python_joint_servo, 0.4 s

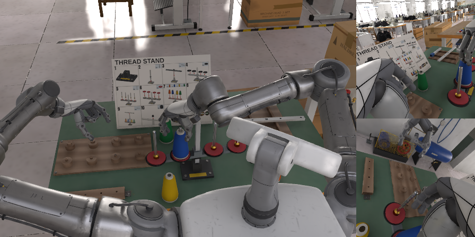R joints 98 39 -76 125 68 -62 62, 511 117 234, 1 0 -100, 60 80 1, 59, tips 12 13 134, 25 89 136, 7 88 135, -11 43 71. L joints 75 97 -70 104 144 -52 -18, 566 367 244, -17 -45 -87, -81 57 -14, 47, tips 12 -8 134, 16 -94 136, 7 -47 80, -11 -43 72. Torso joints 560. Base. Camera -358 210 1028, 76 -9 -64, -12 -99 -1
right.servo_j([1.705, 0.685, -1.334, 2.174, 1.187, -1.077, 1.086])
right.gripper.move(0.059)
right.move_thumb(0.012, 0.013, 0.134)
right.move_index(0.025, 0.089, 0.136)
right.move_middle(0.007, 0.088, 0.135)
right.move_ring(-0.011, 0.043, 0.071)
left.servo_j([1.311, 1.699, -1.213, 1.823, 2.514, -0.899, -0.309])
left.gripper.move(0.047)
left.move_thumb(0.012, -0.008, 0.134)
left.move_index(0.016, -0.094, 0.136)
left.move_middle(0.007, -0.047, 0.080)
left.move_ring(-0.011, -0.043, 0.072)
torso.move(0.560)
base.move(0.000, 0.000, 0.000)

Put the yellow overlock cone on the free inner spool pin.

right.servo_j([1.624, 0.536, -1.433, 2.270, 0.927, -1.188, 1.364])
right.move_thumb(0.013, 0.012, 0.134)
right.move_index(0.025, 0.088, 0.136)
left.servo_j([1.312, 1.698, -1.214, 1.824, 2.512, -0.898, -0.307])
left.gripper.move(0.046)
